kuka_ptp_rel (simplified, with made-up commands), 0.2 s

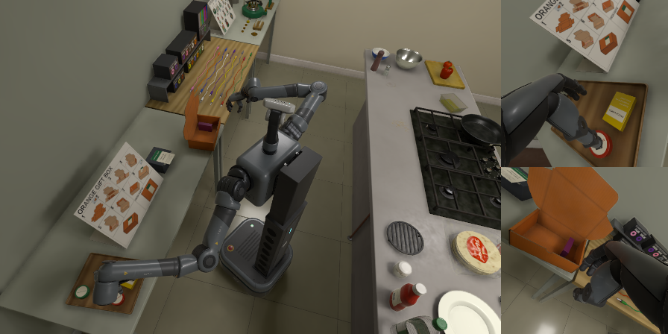R joints 34 106 -36 130 88 -42 21, 521 -298 1037, 0 0 -100, 91 41 0, 36, tips 17 21 123, 26 73 124, 6 73 125, -15 74 121. L joints -26 53 66 79 81 -94 -55, 208 750 964, 1 0 -100, -99 14 -1, 86, tips 16 5 124, 28 -98 125, 6 -98 125, -17 -98 121. Torso joints 660. Base. Camera -364 704 2161, 36 -51 -78, -76 -65 7

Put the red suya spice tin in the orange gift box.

R: PTP_REL {A1 -0.02, A2 0.03, A3 -0.01, A4 -0.04, A5 0.08, A6 0.05, A7 -0.09}
R: GRIP(35.7)
L: PTP_REL {A1 0.40, A2 1.69, A3 0.41, A4 -7.79, A5 -0.26, A6 1.09, A7 -5.40}
